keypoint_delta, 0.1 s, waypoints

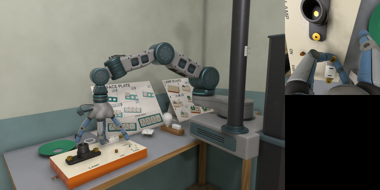R -174 305 788, 0 100 0, -8 0 100, 13, tips 0 -14 155, 101 0 154, 0 18 157, -102 0 154. Base. Camera 374, 0 15 99, 100 2 0

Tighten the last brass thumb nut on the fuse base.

R501502500499500512501500487t500519488i497500502m500466476r504500502 B500500500
